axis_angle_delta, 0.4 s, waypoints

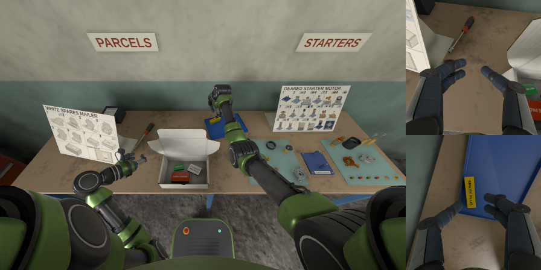R 785 -86 946, 7 -12 -99, -84 -55 1, 38, tips 0 -28 145, 12 27 147, -12 27 146. L 432 330 985, 78 4 -63, 3 -100 -2, 27, tips 0 23 145, 12 -21 146, -12 -22 146. Base. Head 0 53. Camera 109 1 1589, 60 0 -80, 0 -100 0

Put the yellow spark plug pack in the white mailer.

right position: 0.7 0.7 -7.0; rotation: 0.03 -0.60 -0.80 0.9; gripper: 3.7; thumb: 0.0 0.0 0.0; index: 0.0 0.0 0.0; middle: 0.0 0.0 0.0
left position: 0.0 0.0 0.0; thumb: 0.0 0.0 0.0; index: 0.0 0.0 0.0; middle: 0.0 0.0 0.0
